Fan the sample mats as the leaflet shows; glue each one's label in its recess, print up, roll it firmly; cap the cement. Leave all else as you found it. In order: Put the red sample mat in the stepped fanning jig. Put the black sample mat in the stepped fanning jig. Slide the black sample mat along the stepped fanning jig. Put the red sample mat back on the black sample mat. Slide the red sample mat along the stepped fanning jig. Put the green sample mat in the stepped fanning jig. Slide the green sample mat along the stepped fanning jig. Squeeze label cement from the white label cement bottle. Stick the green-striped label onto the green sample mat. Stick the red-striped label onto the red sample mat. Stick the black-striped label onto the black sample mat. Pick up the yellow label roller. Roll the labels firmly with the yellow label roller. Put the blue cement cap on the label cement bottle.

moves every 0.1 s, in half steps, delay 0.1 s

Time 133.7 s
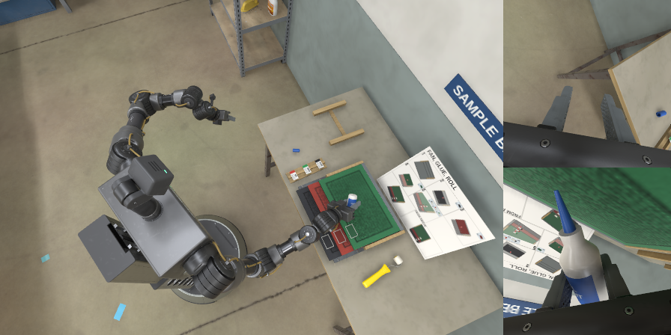C567 R611824337578538550437551559036e502823274 L463827451549582529586459470040e369776441

R553510431556554533500
R535506454542540524500
R524502470530528516500
R511502485
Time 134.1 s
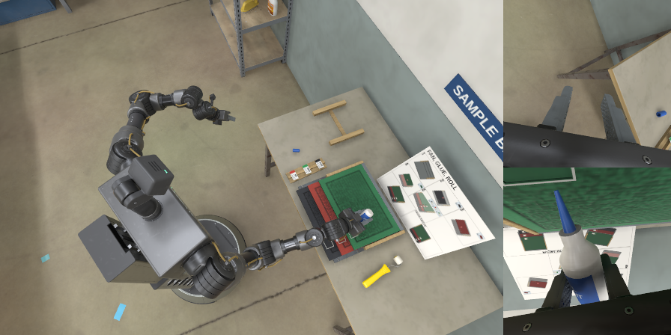C567 R622826322584541536458507591036e503820283 L463827451549582529586460470040e369776441

R505500495505506503500
R500500500500502500500
hold
R500498500
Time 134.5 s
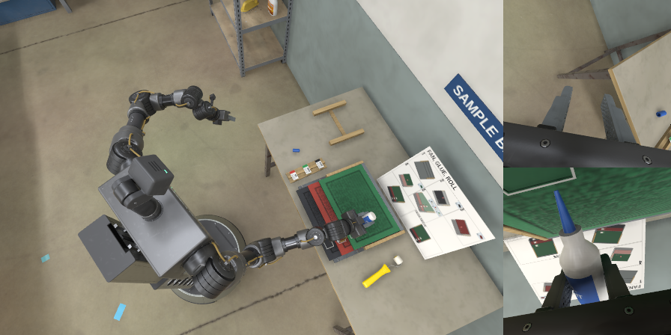C567 R623826321585541533463502593036e503820284 L463827451549582529586460470040e369776441

hold
R500500500
R500508502
R500518502500498500500
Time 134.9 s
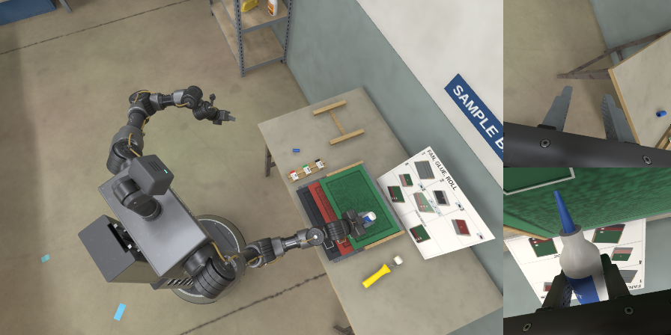C567 R623826321585541533463502593036e503820284 L463827451549582529586460470040e369776441

R500524502
R502526498
R502516491
R504506483
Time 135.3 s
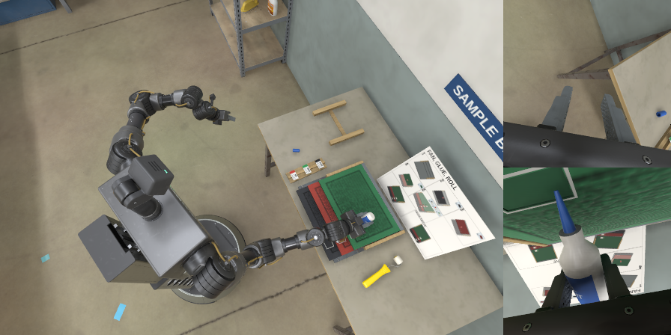C567 R624831321585541534462502592036e503820283 L463827451549582529586460470040e369776441

R508500478
R509500478
R510500479
R508500480
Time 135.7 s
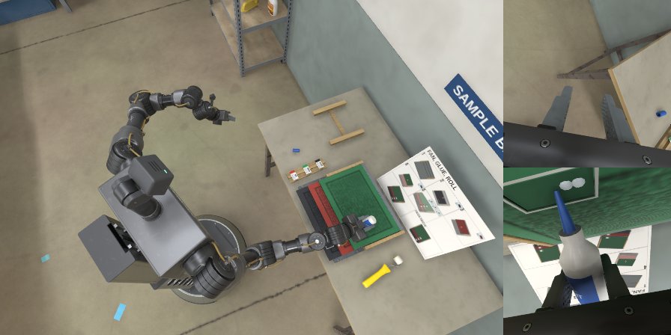C567 R625831317585541534462502593036e503820281 L463827451549582529586459470040e369776441

R508500480
R506498480
R497488484e496502499
R483478487
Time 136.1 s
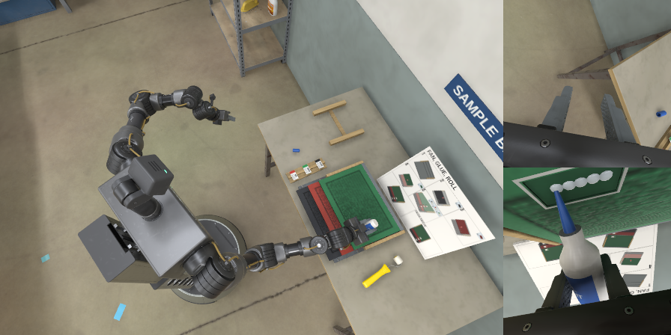C567 R626830313585541534462502592036e505821279 L463827451549582529586460470040e369776441

R462482484
R444496477
R440508476
R448514478
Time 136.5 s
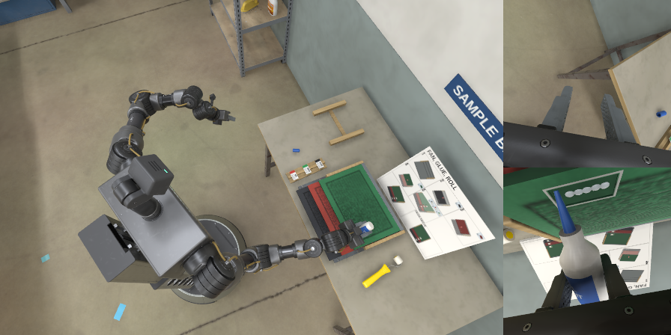C567 R617829309585541534462502592036e496824278 L463827451549582529586459470040e369776441

R468520486
R485526495
R495518507
R495508513
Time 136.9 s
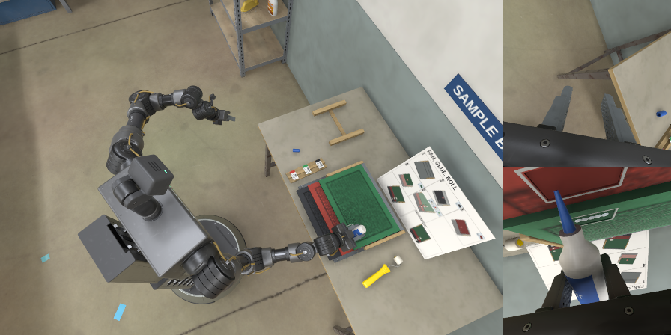C567 R613832308585541534462502592036e492826276 L463827451549582529586459470040e369776441

R492500520
R490500521
R491500522
R491500522
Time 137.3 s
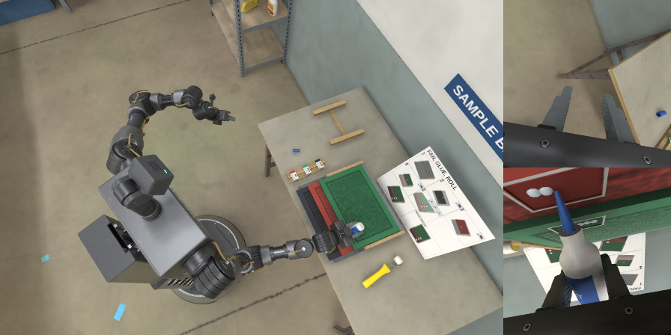C567 R611833311585541534462502592036e490826278 L463827451549582529586459470040e369776441

R492500520
R492498518
R488486509
R479476498
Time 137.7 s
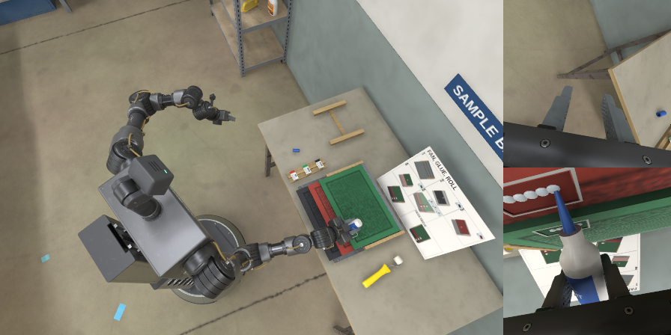C567 R609833315585541534462502592036e489826280 L463827451549582529586460470040e369776441

R460482484e463508500
R444498475
R439508474
R448514478
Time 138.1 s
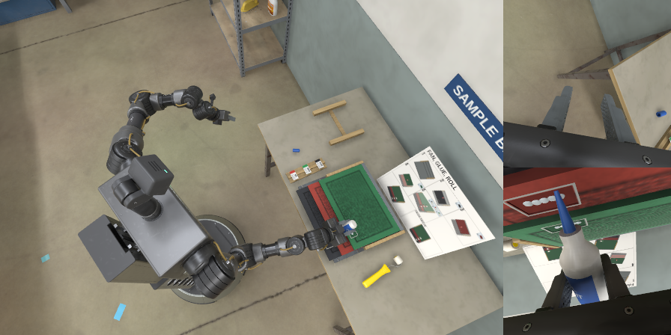C567 R601830312585541534462502592036e482827280 L463827451549582529586460470040e369776441

R468520486
R486526493
R498518492
R505508485
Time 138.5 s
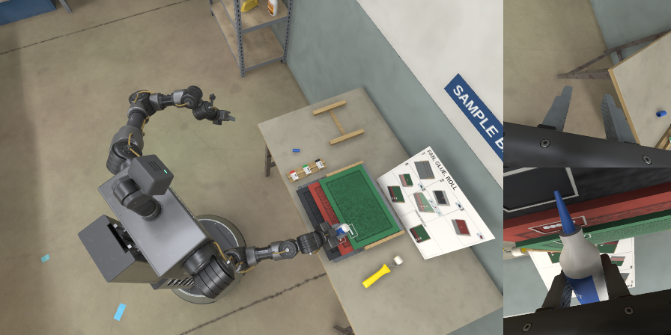C567 R595834310585541534462502592036e475829277 L463827451549582529586459470040e369776441

R508500480
R509500478
R509500478
R509500478
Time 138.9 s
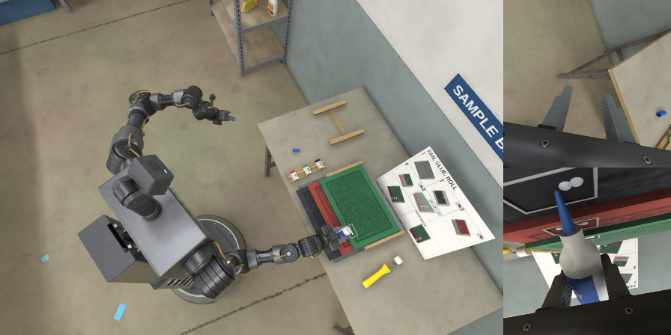C567 R597835305585541534462502592036e476830274 L463827451549582529586459470040e369776441

R508500480
R506498482
R501486487
R494472493
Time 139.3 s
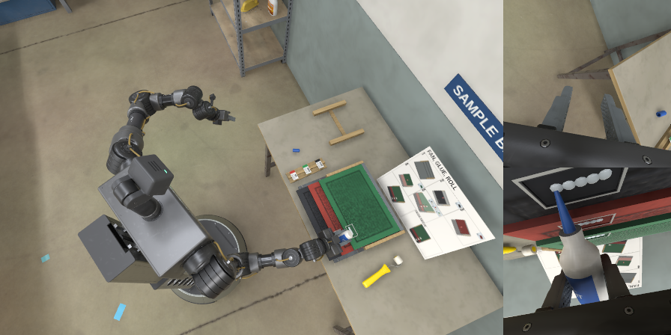C567 R598835302585541534462502592036e478830271 L463827451549582529586459470040e369776441

R478466491
R462470486
R457478483
R462482486
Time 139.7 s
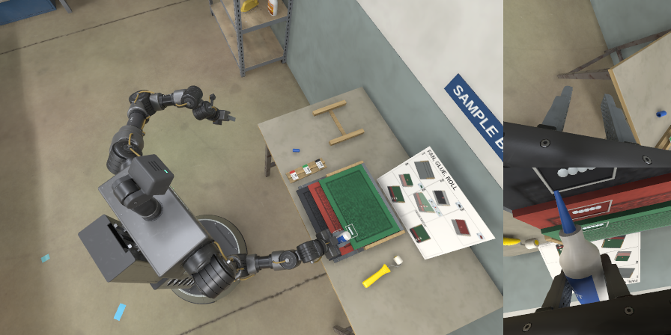C567 R593828300585541534462502592036e474831269 L463827451549582529586459470040e369776441

R478490491
hold
hold
hold
